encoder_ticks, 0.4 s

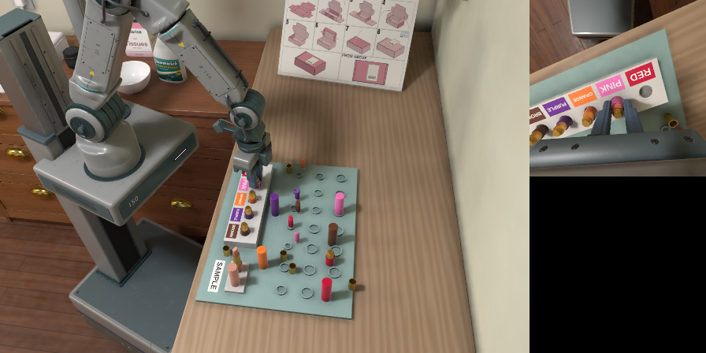R joints -13 21 3 125 -2 33 13, 443 108 50, 0 0 -100, -9 100 0, 19. Torso joints 515. Camera 927 -548 912, -39 57 -72, 86 51 -6
1898,2291,2081,3474,2026,2427,2191,19,515

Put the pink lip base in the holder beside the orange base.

1897,2300,2080,3477,2025,2414,2192,17,515
